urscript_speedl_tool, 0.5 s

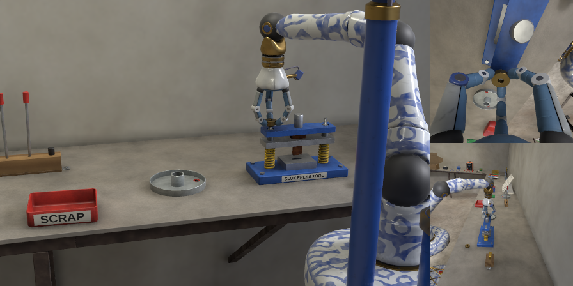R 152 495 1680, 0 100 0, 5 0 -100, 27, tips 0 -22 145, 18 10 145, -19 11 144. Base. Camera 657, 0 32 95, 100 0 0

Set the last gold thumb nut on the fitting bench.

speedl(in_tool([0.000, 0.000, -0.019, 0.00, 0.00, -0.02]), a=5)
rq_move(233)
set_thumb([0.000, 0.000, 0.000])
set_index([0.000, 0.000, 0.000])
set_middle([0.000, 0.000, 0.000])
set_base([0.000, 0.000, 0.000])
